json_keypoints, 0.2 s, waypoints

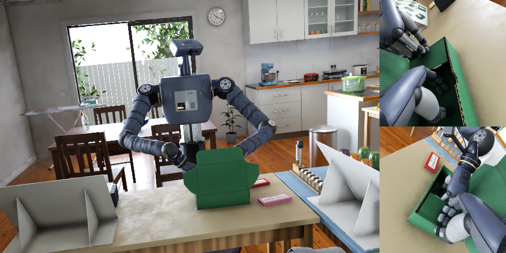R 501 39 74, 2 2 -100, -8 100 2, 5, tips 15 28 125, 21 48 115, 5 47 116, -10 40 61, -21 40 55. L 483 144 16, 1 2 -100, -36 93 2, 33, tips 10 -15 124, 23 -64 124, 6 -62 123, -10 -43 56, -22 -41 51. Base. Camera 1851 111 659, -98 -6 -21, -4 100 -9
{"right": {"points": [499.0, 36.1, 194.4, 502.1, 26.6, 74.2, 500.0, 51.3, 74.8], "thumb": [15.0, 27.6, 124.6], "index": [21.3, 48.4, 115.4], "middle": [5.2, 46.5, 116.3], "ring": [-9.8, 40.2, 61.1], "little": [-20.7, 39.5, 54.9]}, "left": {"points": [480.8, 141.6, 136.4, 473.1, 169.1, 16.9, 492.0, 119.3, 16.1], "thumb": [10.3, -14.7, 124.3], "index": [22.5, -63.7, 123.9], "middle": [5.6, -62.3, 123.4], "ring": [-10.2, -42.6, 56.1], "little": [-21.7, -41.4, 51.4]}, "base": [0.0, 0.0, 0.000]}

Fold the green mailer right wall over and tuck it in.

{"right": {"points": [507.2, 36.9, 190.5, 507.8, 29.2, 70.3, 506.3, 49.2, 70.7], "thumb": [16.0, 41.9, 121.4], "index": [23.3, 62.2, 123.8], "middle": [5.6, 54.5, 122.9], "ring": [-9.8, 40.8, 58.5], "little": [-20.7, 39.7, 52.5]}, "left": {"points": [488.4, 141.7, 132.5, 481.7, 162.4, 12.9, 495.4, 126.5, 12.1], "thumb": [15.3, -32.5, 122.2], "index": [23.5, -64.6, 124.6], "middle": [5.7, -65.2, 124.2], "ring": [-9.9, -42.8, 56.1], "little": [-22.0, -41.2, 51.8]}, "base": [0.0, 0.0, -0.001]}
